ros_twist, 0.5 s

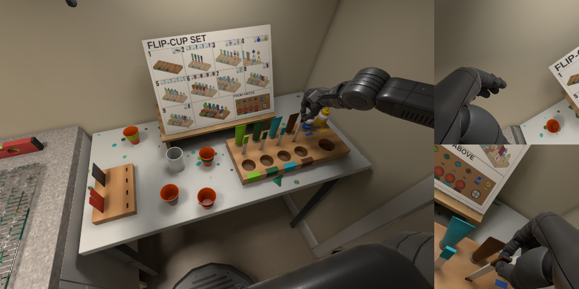R 452 -445 168, 8 0 -100, 99 -12 8, 0, tips 16 41 124, 17 55 125, 7 45 63, -11 43 56, -22 42 51. L 583 91 513, 0 0 -100, -100 0 0, 96, tips 15 12 123, 21 -106 124, 4 -106 125, -13 -107 122, -28 -104 102. Base. Head -17 50. Camera 70 -25 616, 61 -19 -77, -29 -96 0

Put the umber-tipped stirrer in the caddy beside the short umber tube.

right_twist: {linear: {x: -0.003, y: 0.000, z: -0.012}, angular: {x: -0.01, y: -0.01, z: 0.00}}
right_gripper: {position: 0.000}
right_thumb: {thumb_x: 0.000, thumb_y: 0.000, thumb_z: 0.000}
right_index: {index_x: 0.000, index_y: 0.000, index_z: 0.000}
right_middle: {middle_x: 0.000, middle_y: 0.000, middle_z: 0.000}
right_ring: {ring_x: 0.000, ring_y: 0.000, ring_z: 0.000}
right_little: {little_x: 0.000, little_y: 0.000, little_z: 0.000}
left_twist: {linear: {x: 0.000, y: 0.000, z: 0.000}, angular: {x: 0.00, y: 0.00, z: 0.00}}
left_gripper: {position: 0.096}
left_thumb: {thumb_x: 0.000, thumb_y: 0.000, thumb_z: 0.000}
left_index: {index_x: 0.000, index_y: 0.000, index_z: 0.000}
left_middle: {middle_x: 0.000, middle_y: 0.000, middle_z: 0.000}
left_ring: {ring_x: 0.000, ring_y: 0.000, ring_z: 0.000}
left_little: {little_x: 0.000, little_y: 0.000, little_z: 0.000}
cmd_vel: {linear: {x: 0.000, y: 0.000}, angular: {z: 0.000}}
head: {pan: 0.00, tilt: 0.00}
